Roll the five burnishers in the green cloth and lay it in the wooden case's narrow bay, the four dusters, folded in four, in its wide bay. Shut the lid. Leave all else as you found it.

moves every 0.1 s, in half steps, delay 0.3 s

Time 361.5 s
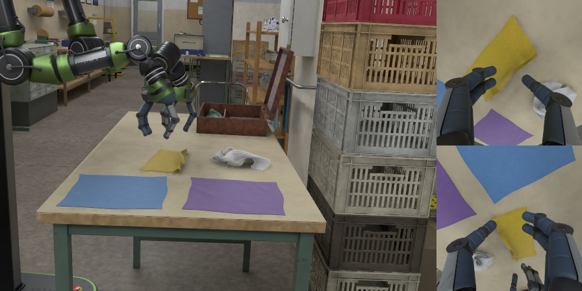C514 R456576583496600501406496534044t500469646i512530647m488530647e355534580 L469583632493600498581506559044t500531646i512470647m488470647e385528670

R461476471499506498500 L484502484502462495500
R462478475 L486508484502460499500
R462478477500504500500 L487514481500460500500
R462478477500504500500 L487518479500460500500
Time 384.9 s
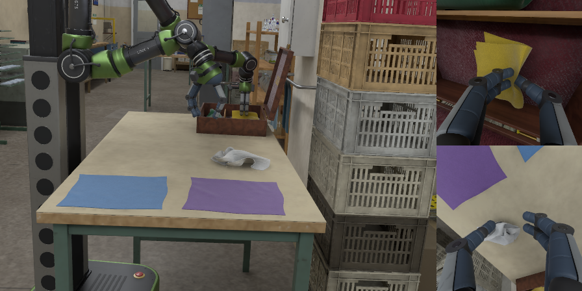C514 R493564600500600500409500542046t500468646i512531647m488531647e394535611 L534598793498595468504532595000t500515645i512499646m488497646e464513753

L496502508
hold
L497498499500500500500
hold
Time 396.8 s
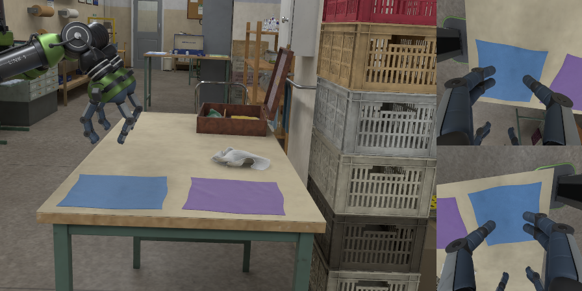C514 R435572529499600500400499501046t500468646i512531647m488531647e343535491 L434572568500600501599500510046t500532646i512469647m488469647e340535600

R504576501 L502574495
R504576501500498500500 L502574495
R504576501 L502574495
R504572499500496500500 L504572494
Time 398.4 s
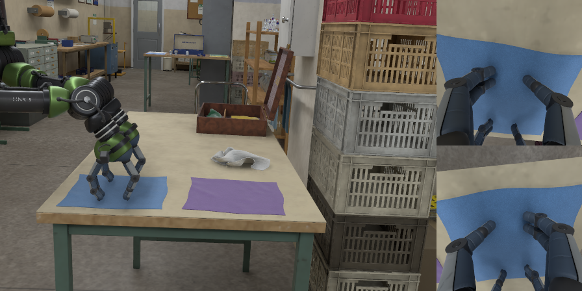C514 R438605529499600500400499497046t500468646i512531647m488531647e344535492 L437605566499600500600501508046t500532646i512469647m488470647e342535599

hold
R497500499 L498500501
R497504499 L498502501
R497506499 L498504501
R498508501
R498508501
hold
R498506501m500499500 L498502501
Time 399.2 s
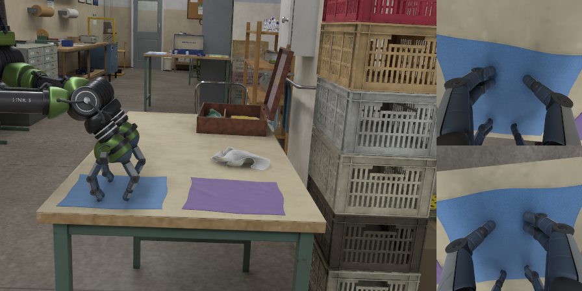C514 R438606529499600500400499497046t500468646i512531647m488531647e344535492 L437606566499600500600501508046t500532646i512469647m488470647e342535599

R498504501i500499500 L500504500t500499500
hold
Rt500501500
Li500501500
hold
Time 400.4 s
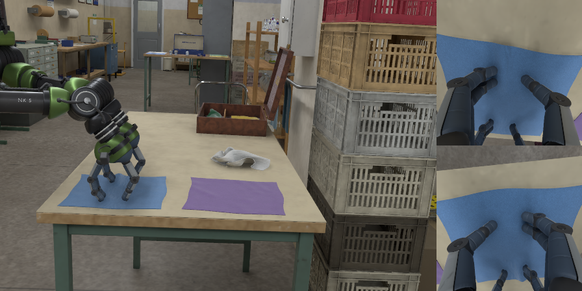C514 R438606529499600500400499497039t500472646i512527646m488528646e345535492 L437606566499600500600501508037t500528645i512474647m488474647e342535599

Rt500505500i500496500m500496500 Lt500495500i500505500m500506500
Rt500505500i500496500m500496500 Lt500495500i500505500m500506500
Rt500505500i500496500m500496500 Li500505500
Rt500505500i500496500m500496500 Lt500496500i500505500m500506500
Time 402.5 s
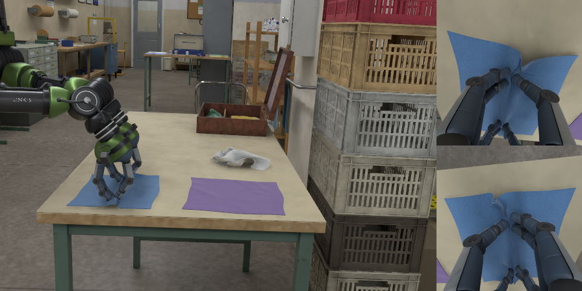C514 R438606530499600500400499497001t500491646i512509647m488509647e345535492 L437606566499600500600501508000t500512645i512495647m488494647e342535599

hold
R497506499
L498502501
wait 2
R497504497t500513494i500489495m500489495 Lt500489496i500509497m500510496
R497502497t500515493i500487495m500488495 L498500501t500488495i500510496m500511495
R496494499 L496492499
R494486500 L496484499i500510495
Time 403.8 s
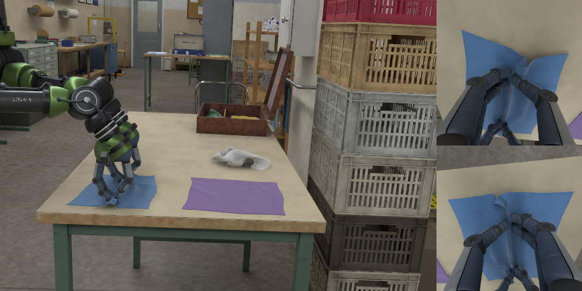C514 R438605529499600500400499497000t500493646i512509647m488509647e344535492 L436604566499600500600501508000t500509645i512496646m488496647e341535599

R494474502 L493474498
hold
L497494499
hold
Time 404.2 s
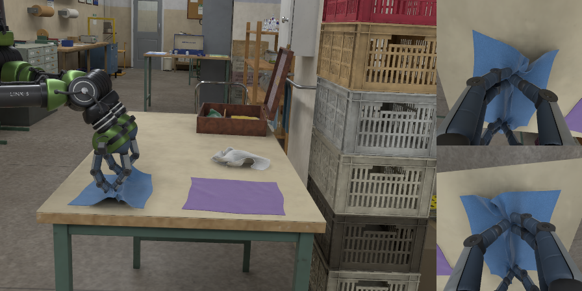C514 R437599530499600500400499497000t500493646i512509647m488509647e342535491 L435599565499600500600501508000t500509645i512496646m488496647e340535600

hold
R492490503 L492490501
R484480503 L486480503
R477468506 L478468503
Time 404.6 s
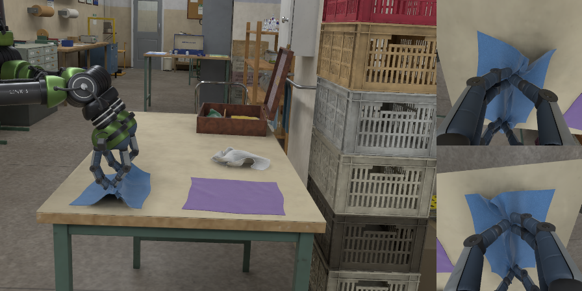C514 R437598530499600500400499497000t500493646i512509647m488509647e342535491 L435597565499600500600501508000t500509645i512496646m488496647e340535600

R470460506 L472460505
R467452507 L465454508
R462448507 L463450509
R460446507 L460446507
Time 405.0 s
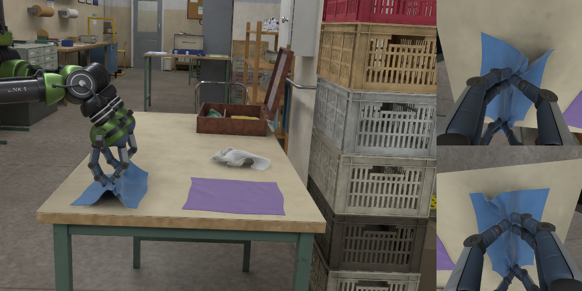C514 R435595530499600500400499497000t500493646i512509647m488509647e340535490 L433594565499600500600501508000t500509645i512496646m488496647e337535601

R460444507 L460446507
R465446508 L464448506
R467452507 L467454507
R470460506 L472460505
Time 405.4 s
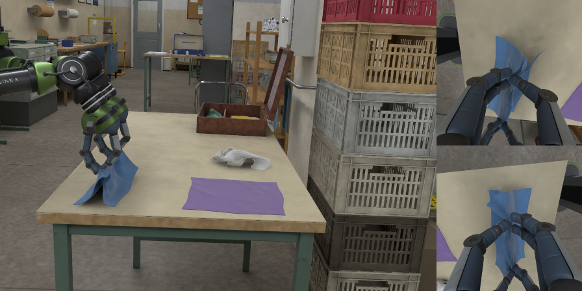C514 R429586532499600500400499497000t500493646i512509647m488509647e336535488 L427586567499600500600501508000t500509645i512496646m488496647e332535603

R476468504 L476468504
R484478503 L484480503
hold
hold
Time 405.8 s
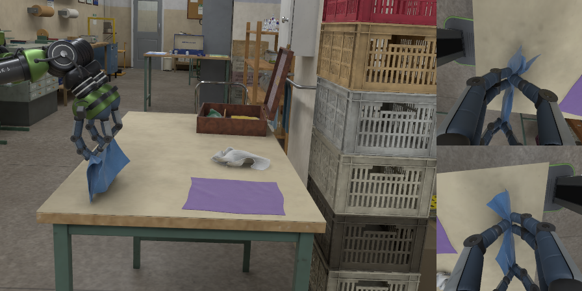C514 R424579533499600500400499497000t500493646i512509647m488509647e334535486 L422579568499600500600501508000t500509645i512496646m488496647e329535605

hold
hold
hold
hold
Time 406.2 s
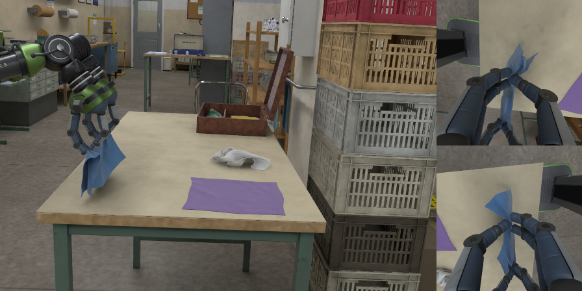C514 R423577533499600500400499497000t500493646i512509647m488509647e334535486 L421577568499600500600501508000t500509645i512496646m488496647e328534606

hold
L497498499
hold
hold
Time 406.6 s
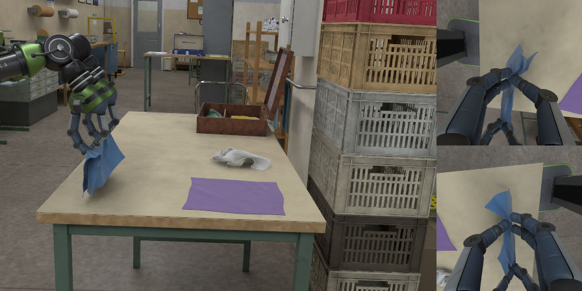C514 R423577533499600500400499497000t500493646i512509647m488509647e334535486 L421577568499600500600501508000t500509645i512496646m488496647e328534606

hold
hold
hold
hold
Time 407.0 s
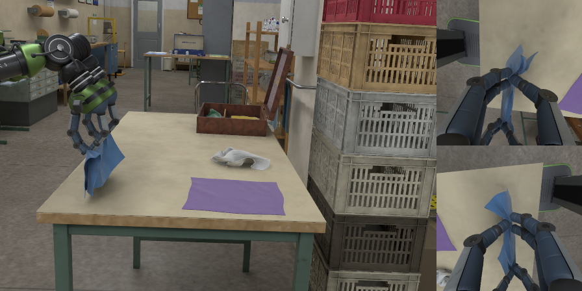C514 R423577533499600500400499497000t500493646i512509647m488509647e334535486 L421577568499600500600501508000t500509645i512496646m488496647e328534606

hold
hold
hold
hold
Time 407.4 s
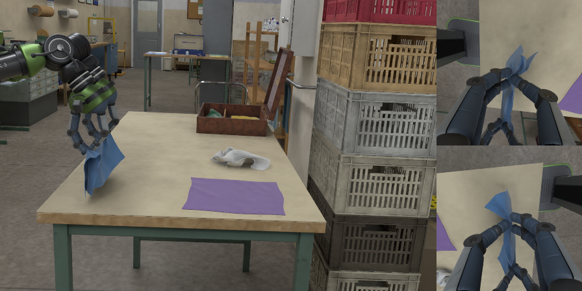C514 R423577533499600500400499497000t500493646i512509647m488509647e334535486 L421577568499600500600501508000t500509645i512496646m488496647e328534606

hold
L498500501
R504504499 L504504501
R513510500 L511510502
R522516501 L522514501
R528520501 L528520501
R534522501 L534522501
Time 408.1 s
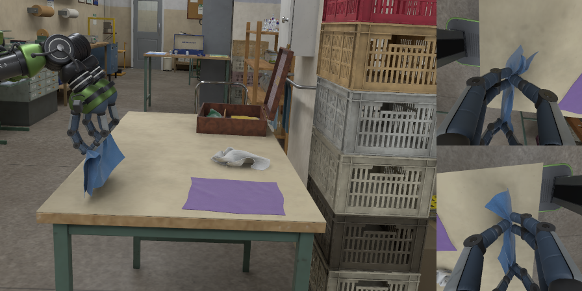C514 R423577533499600500400499497000t500493646i512509647m488509647e335535486 L421578568499600500600501508000t500509645i512496646m488496647e329535605

R539524502 L537524502
R540524501501500502500 L541522503501500502500
R543522502499500504500 L543520502499500504500
R547520501499500511500 L547520501499500509500
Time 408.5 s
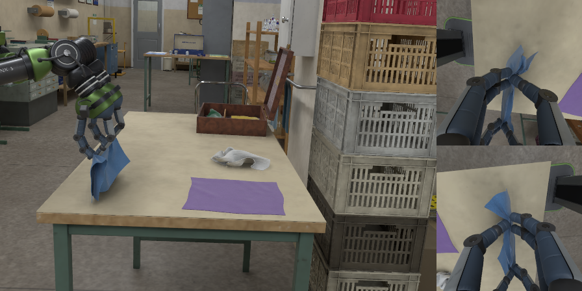C514 R428581533499600500400499497000t500493646i512509647m488509647e338535489 L426581568499600500600501508000t500509645i512496646m488496647e333535603

R551520501501500515500 L549520502499500515500
R551520501500500517500 L552520503500500517500
R551522501500500519500 L552522503500500519500
R551524501498500520500 L551524501500500519500
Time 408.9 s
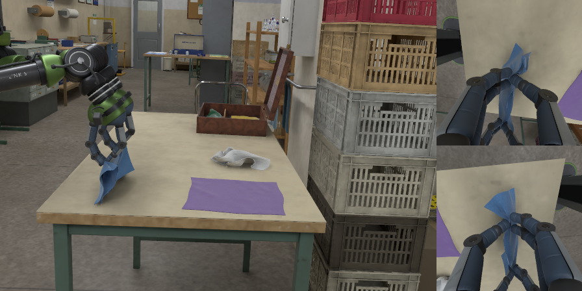C514 R435585533495600500400495497000t500493646i512509648m488509647e346535493 L434584568495600500600505508000t500509645i512496646m488496647e341535600

R549526502500500519500 L549528502500500519500
R547530503500500517500 L549530502498500518500
R547532501500500517500 L547532503498500518500
R547532501500500517500 L545532502498500518500
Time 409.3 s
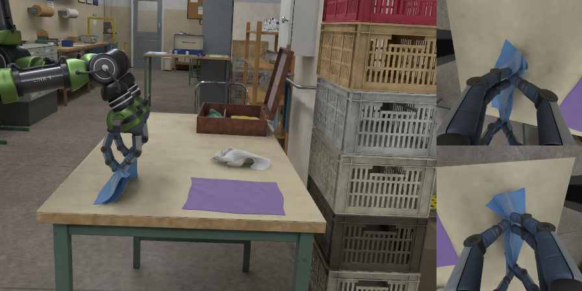C514 R444589534484599500401484497000t500493646i512510648m488509647e358533498 L442589569484599500598516508000t500509645i512496646m488496647e353533595

R545532502500500517500 L545532502500500517500
R545532502498500518500 L545532502500500517500
R545532502498500520500 L545532502500500519500
R545530502500500519500 L543530502500500519500
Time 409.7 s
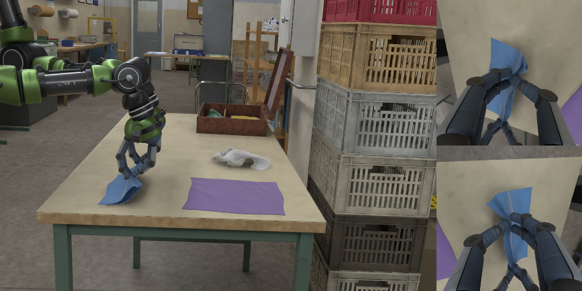C514 R451594534474597500403474497000t500493646i512510648m488509647e370530502 L450594569474597499596526508000t500509645i512496646m488496647e366530592

R543528502500500517500 L541528503500500517500
R536524500499500515500 L537522502499500515500
R528516501500500513500 L528518503500500513500
R515508501 L517510500
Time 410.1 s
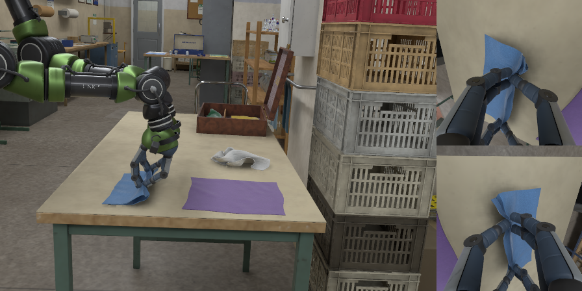C514 R459600534464593499407464497000t500493646i512510648m488509647e384523506 L457599569463593499593536508000t500509645i512496646m488496647e380524590

R506502500
hold
R497498499
hold
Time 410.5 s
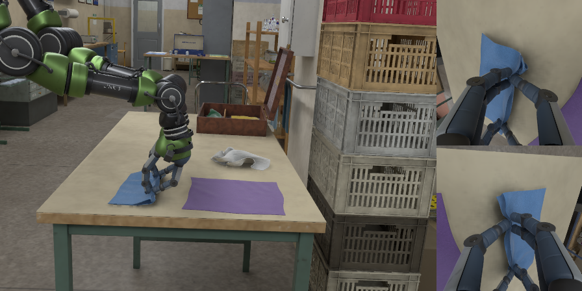C514 R463602534457590499410457497000t500493646i512510648m488509647e393518508 L462603569457590499590543508000t500509645i512496646m488496647e389518588

hold
R500490500499500496500 L500490500499500496500
R502478499499500492500 L503478501499500492500
R504466501499500485500 L503466501499500485500
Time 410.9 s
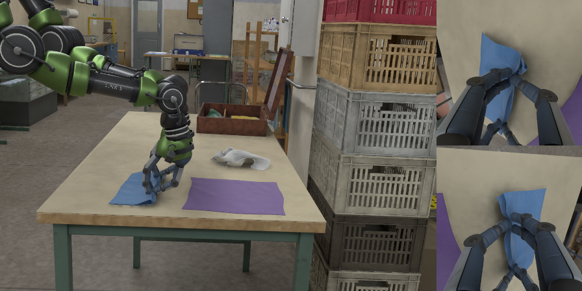C514 R463603534457590499410457497000t500493646i512510648m488509647e393518508 L462602569457590499590543508000t500509645i512496646m488496647e389518588

R504456501502500480500 L503456501500500481500
R504448501500500477500 L504450501500500477500
R506444500502500474500 L506444500502500474500
R509442501501500472500 L509440501501500472500
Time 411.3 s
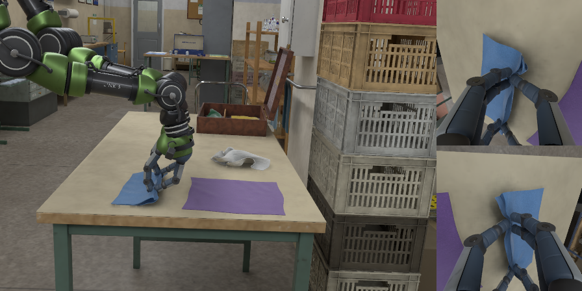C514 R464599534462592499408462497000t500493646i512510648m488509647e388521507 L463599569462592499592538508000t500509645i512496646m488496647e384522589

R509440501501500472500 L509438501501500472500
R509438501501500472500 L509438501501500472500
R509440501501500472500 L509440501501500472500
R506444500500500475500 L507444502500500475500
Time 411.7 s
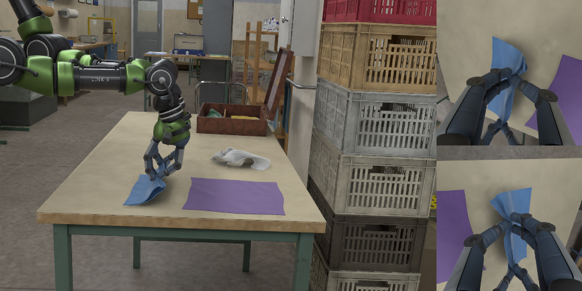C514 R466591534476597500403476497000t500493646i512510648m488509647e380525505 L464591569475597499597525508000t500509645i512496646m488496647e376526590

R506450500500500477500 L507450502500500477500
R506458500500502481500 L504458501500500481500
R504466501501502485500 L504466499501500485500
L502478499
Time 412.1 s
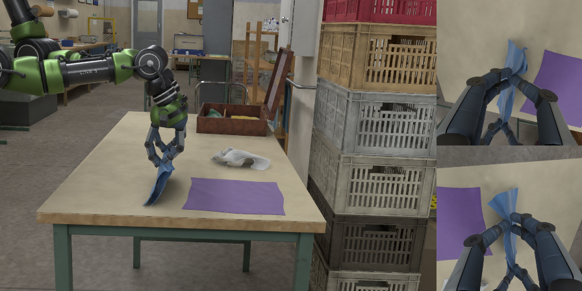C514 R468582534490600500401490497000t500493646i512510648m488509647e374528503 L466581570490600499599510508000t500509645i512496646m488496647e370529592

R500488500
hold
hold
L498498501
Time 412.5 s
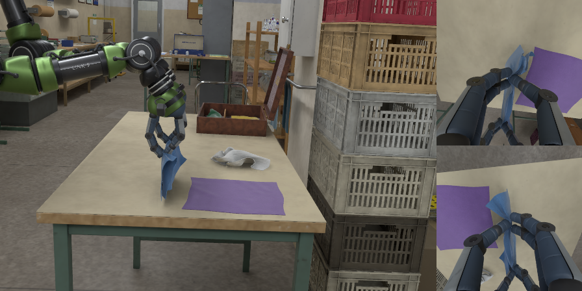C514 R469577535498600500400498498000t500493646i512510648m488509647e372529503 L467577570498600500600502508000t500509645i512496646m488496647e368529592

hold
hold
hold
hold
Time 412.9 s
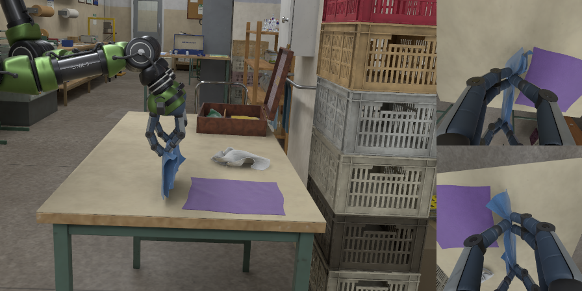C514 R469576535499600500400499498000t500493646i512510648m488509647e372529503 L468576570498600500600502508000t500509645i512496646m488496647e368529592

hold
hold
hold
hold
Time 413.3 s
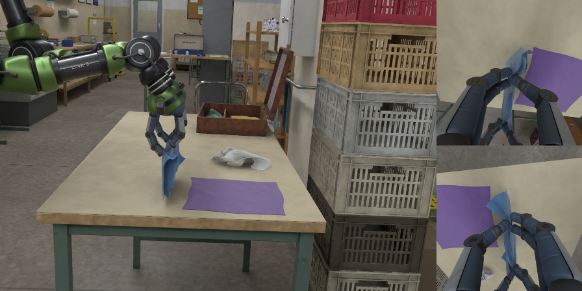C514 R469576535499600500400499498000t500493646i512510648m488509647e372529503 L468576570498600500600502508000t500509645i512496646m488496647e368529592

hold
hold
hold
hold
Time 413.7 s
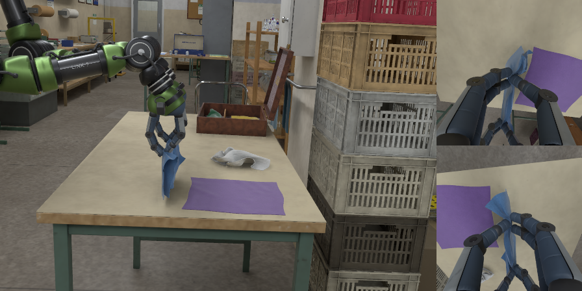C514 R469576535499600500400499498000t500493646i512510648m488509647e372529503 L468576570498600500600502508000t500509645i512496646m488496647e368529592

hold
hold
hold
hold
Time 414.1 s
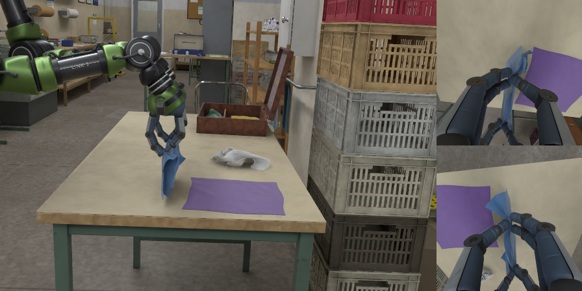C514 R469576535499600500400499498000t500493646i512510648m488509647e372529503 L468576570498600500600502508000t500509645i512496646m488496647e368529592

hold
R494504500 L494504500
R489510499499498498500 L489510499499500498500
R483518500 L485518499
R478522499 L480522498
R474526498 L474524498
R472526497 L470526498
R466526499501500496500 L468526498501500496500
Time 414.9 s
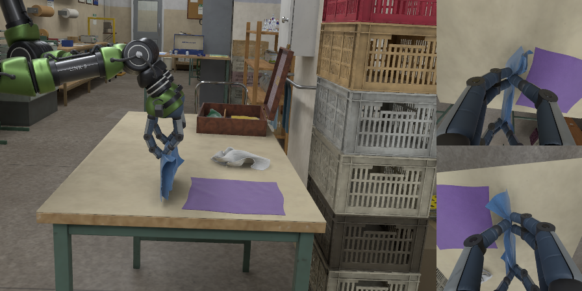C514 R467579534499600500400499497000t500493646i512510648m488509647e370530502 L466579570499600499600501508000t500509645i512496646m488496647e366530592

R461526498501500491500 L463526498501500491500
R457524498502500487500 L457524498502500487500
R453524497500500483500 L451524498500500483500
R449524499501500478500 L449524499501500478500
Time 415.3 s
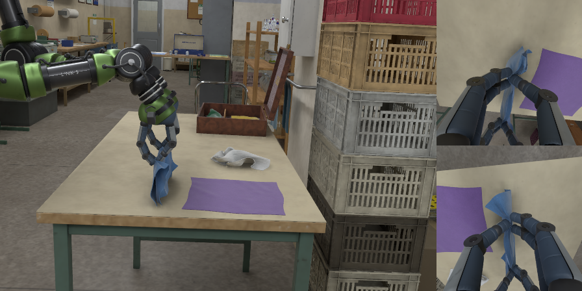C514 R463583534501600500400501497000t500493646i512510648m488509647e365532500 L461583569501600500600499508000t500509645i512496646m488496647e360532594

R446526497501500478500 L448526497500500477500
R448528497501500478500 L448528497501500478500
R451530498501498478500 L451530498502500480500
R453532497502498480500 L451532498500500481500
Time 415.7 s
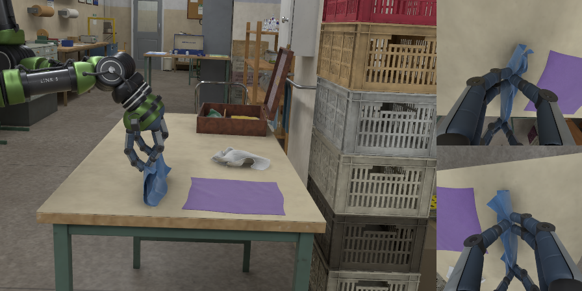C514 R455587534511599500401511497000t500493646i512510648m488508647e353534496 L454587569512599500599488508000t500509645i512496646m488496647e349534597

R453534497502500480500 L453534497500500481500
R453534497500500481500 L453534497500500481500
R453532497500500481500 L454532497500500481500
R453532499500500481500 L455530498500500481500
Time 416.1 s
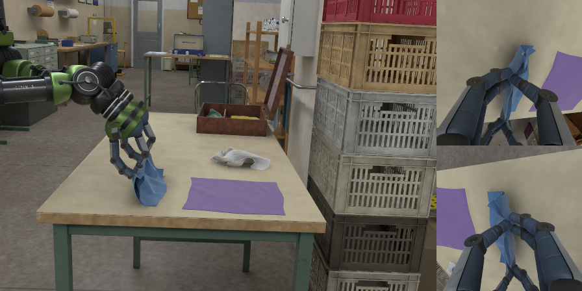C514 R448592534523597501403523497000t500494645i512508647m488508647e343535491 L446592569522598501597478508000t500509645i512496646m488496647e338535601

R455532498502500480500 L455530498500500481500
R455530498502500480500 L455530498502500480500
R457528498502498482500 L457530498502500480500
R461524498501500485500 L461526498500500483500
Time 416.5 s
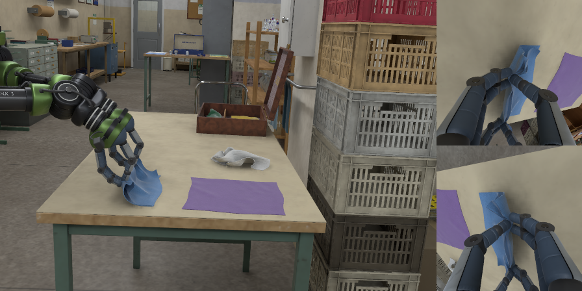C514 R441598533533594501406533497000t500494645i512508647m488508647e335535486 L440597569532595501594468509000t500509645i512496646m488496647e329535605

R470520498502500487500 L470520498499500485500
R481512500 L478512499
R489506499
R496502499499500498500
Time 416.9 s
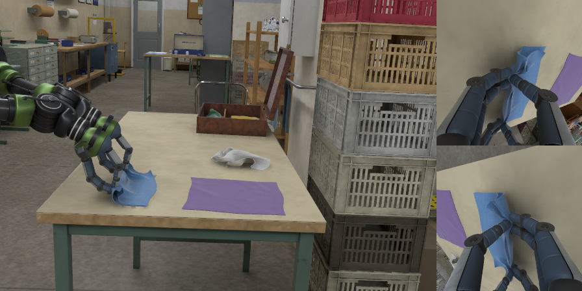C514 R435602533541591502409541497000t500494645i512508647m488508647e330534482 L434602568541591501591459508000t500509645i512496646m488496647e324534609

hold
hold
R498498501
R496498501500500494500 L496500499501500496500
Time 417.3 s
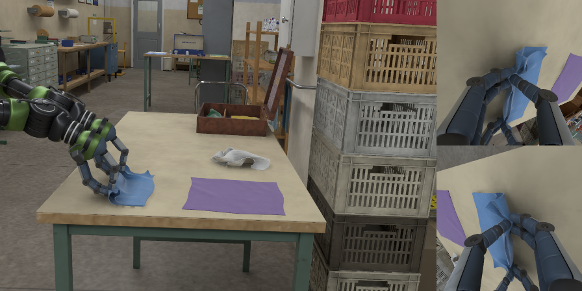C514 R434603533543590502410543497000t500494645i512508647m488508647e329534481 L433603568543590501590457509000t500509645i512496646m488496647e323533610

R494498500500500487500 L494500500502500487500
R489500499501500478500 L489500499503500478500
R487500500500500470500 L487500500502500470500
R485500501501500466500 L487500498501502466500
R485500501503500465500 L485502499503502465500
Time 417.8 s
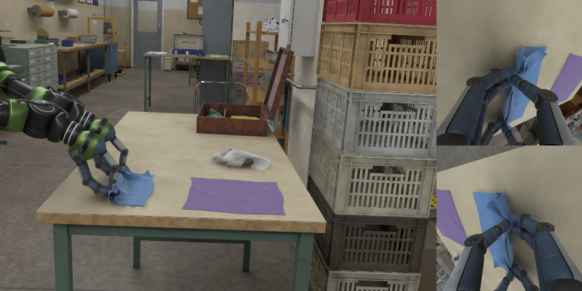C514 R434603533547588501412547497000t500494645i512508647m488508647e329534480 L432603568546589501588454508000t500509645i512496646m488496647e322533611

R487500500502500468500 L487500498502502470500
R490500501502498474500 L489500498502502474500
R492498503502498482500t500511494i500490495m500490496 L490498497500500483500t500490496i500508497m500509496
R494498502t500505497i500495497m500495498 Lt500495498i500502498m500503498
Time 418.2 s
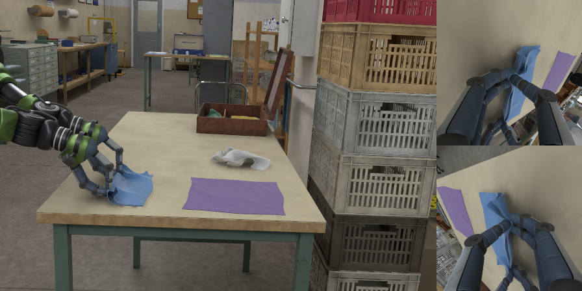C514 R432603533561579502421561498000t500494645i512508647m488508647e328533477 L431603569561579502579439507000t500509645i512496646m488496647e321533614

R494498500501500496500t500495500i500503499m500503500 Lt500502500i500493500m500494500
Rt500492501i500505500m500505500 L496498499499500498500t500505501i500491500m500491500
R496496499t500489501i500508500m500508500 Lt500508501i500488500m500488500
R496496499 L494496500i500492501m500492500
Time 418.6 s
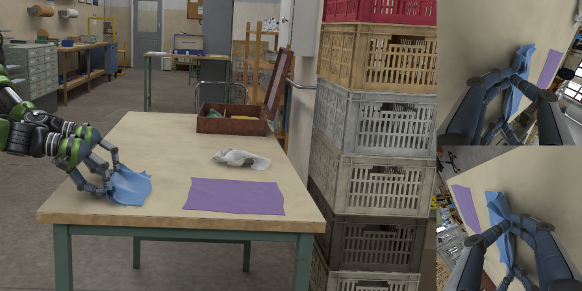C514 R431603533569573503427569498000t500494645i512508647m488508647e328533477 L430603568568573503573432507000t500509645i512496646m488496647e321533615

R494496500i500505500m500505500 L494496500t500505500i500494500m500494500
R487496500499500503500 L487496500501500502500
R480496498500500506500t500498500i500503500m500503500 L483496500500500506500t500502500i500497500m500497500
R474496498499500511500t500498500 L475496500499500511500t500502500
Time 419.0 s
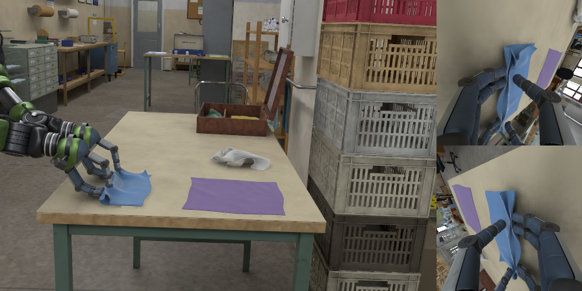C514 R431602533569572502428569498014t500484646i512515647m488515647e328533476 L429602568569572502572431507014t500516645i512485646m488485646e321532615

R470496498500500513500t500497500i500503500m500503500 L468498500499500515500t500503500i500498500m500497500
R466496499499500515500 L466496499499500515500t500502500i500498500m500498500
R466496499499500515500t500497500i500503500m500503500 L465496497499500515500t500503500i500497500m500497500
R468498498499500515500 L468498498500500513500
